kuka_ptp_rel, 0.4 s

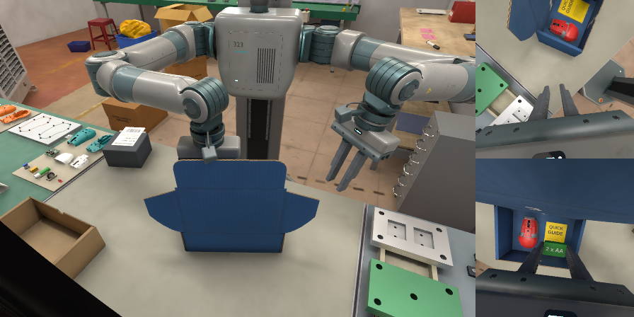R joints 93 14 -86 82 -88 95 -122, 652 -10 112, 1 0 -100, 19 -98 0, 55. L joints 91 55 -79 110 99 -92 7, 569 280 141, 3 -17 -98, -75 -65 9, 26. Torso joints 603. Base. Camera 1077 146 595, -76 -17 -63, -21 98 -1

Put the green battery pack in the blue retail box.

R: PTP_REL {A1 -3.97, A2 -0.05, A3 -2.72, A4 -0.46, A5 -3.34, A6 -4.15, A7 -0.12}
R: GRIP(50.2)
L: PTP_REL {A1 0.17, A2 -0.07, A3 0.06, A4 -0.10, A5 0.15, A6 -0.18, A7 0.01}
SET_torso({t1 -1.9})
